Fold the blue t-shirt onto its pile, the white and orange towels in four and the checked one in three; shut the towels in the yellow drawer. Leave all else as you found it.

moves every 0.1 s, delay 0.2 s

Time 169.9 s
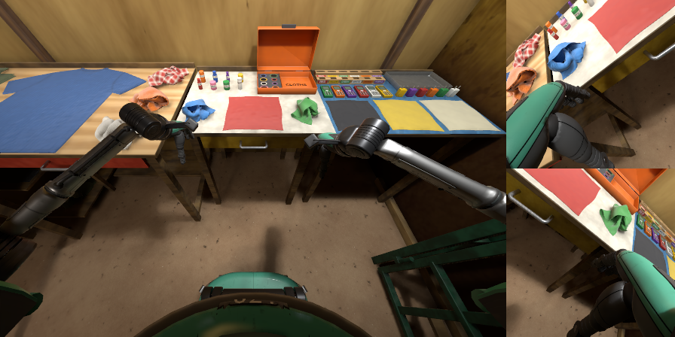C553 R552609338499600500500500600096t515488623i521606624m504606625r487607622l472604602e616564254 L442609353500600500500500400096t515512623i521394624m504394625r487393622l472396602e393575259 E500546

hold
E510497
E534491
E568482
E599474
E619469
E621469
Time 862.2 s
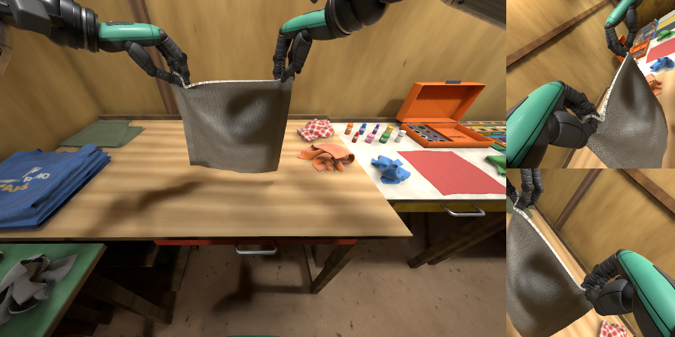C542 R516527351482594529450466580000t514550620i523554626m504557626r488549622l472551609e604520275 L460527351539588528429548449000t516452620i522441625m504442624r488446621l473444609e393553273 E500532

hold
hold
hold
hold
hold
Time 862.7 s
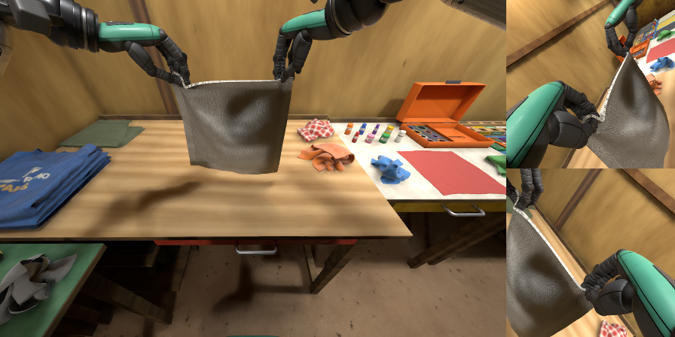C542 R516527351482594529450466580000t514550620i523554626m504557626r488549622l472551609e604520275 L460527351539588528429548449000t516452620i522441625m504442624r488446621l473444609e393553273 E500532

hold
hold
hold
hold
R500500498 L500499498
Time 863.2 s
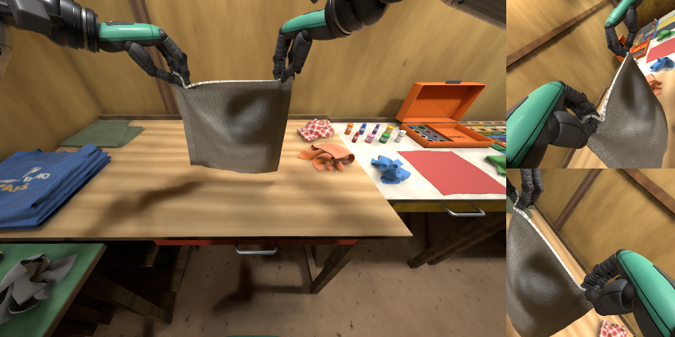C542 R516527351482594529450466580000t514550620i523554626m504557626r488549622l472551609e604520275 L460527351539588528429548449000t516452620i522441625m504442624r488446621l473444609e393553273 E500532

R500500496 L500500496
R500501493 L500501494
R500502490 L500502491
R500502488e506498493 L500502489
R500502487 L500502488
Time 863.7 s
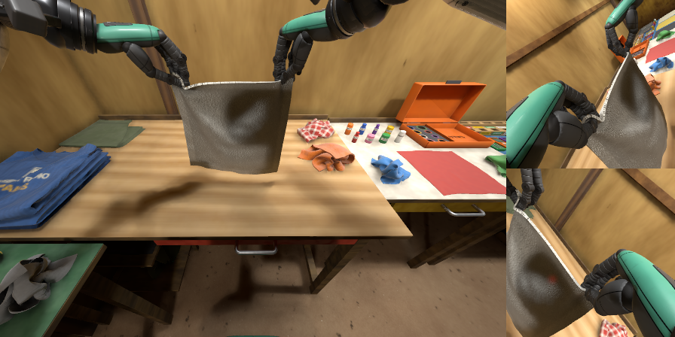C542 R516527349482594529450466580000t514550620i523554626m504557626r488549622l472551609e605520274 L460527349539588528429548449000t516452620i522441625m504442624r488446621l473444609e392553272 E500532

R500502487 L500502488
R500502487 L500502488
R500502487 L500502488
R501503487 L500503488
R501503488 L500503489
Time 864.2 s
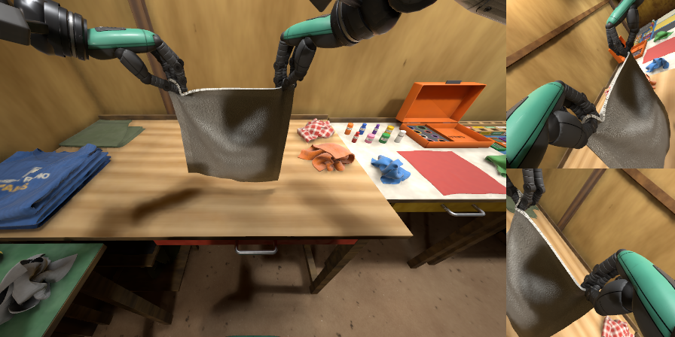C542 R516529343482594529451466580000t514550620i523554626m504557626r488549622l472551609e608520271 L460529343539588528429548449000t516452620i522441625m504442624r488446621l473444609e389554268 E500532

R500503488 L500504489
R500504488 L499504489
R500505488 L500504489
R500506489 L500505489
R500506490 L500506490
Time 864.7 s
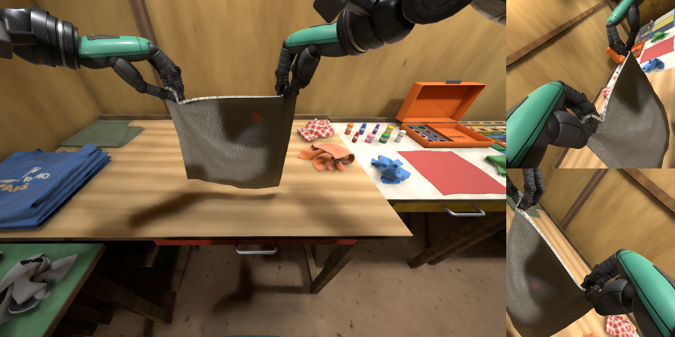C542 R516531336482594529450466580000t514550620i523554626m504557626r488549622l472551609e611521269 L460531337539588528429548449000t516452620i522441625m504442624r488446621l473444609e385555263 E500532

R500507490 L500507490
R500508490 L500508491
R500508491 L500508492
R500506493 L500507493
R500505495 L500505494
